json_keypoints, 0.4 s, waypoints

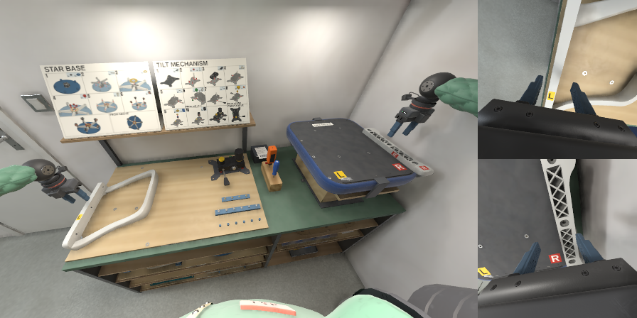R 678 -799 1119, -1 -1 -100, 7 -100 0, 70. L 639 709 870, 0 -7 -100, 6 -100 7, 55. Base. Head -6 43. Camera 142 -9 1533, 72 -7 -69, -10 -100 0
{"right": {"points": [679.6, -798.5, 1239.3, 675.2, -754.4, 1119.1, 681.3, -843.9, 1119.5]}, "left": {"points": [638.6, 716.9, 989.7, 641.1, 671.8, 872.3, 636.6, 746.3, 867.5]}, "base": [0.0, 0.0, 0.000], "head": [-0.100, 0.749]}

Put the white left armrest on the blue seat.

{"right": {"points": [680.2, -798.2, 1239.5, 675.8, -754.0, 1119.3, 681.9, -843.6, 1119.7]}, "left": {"points": [640.2, 714.4, 912.7, 642.7, 669.4, 795.4, 638.1, 743.9, 790.5]}}
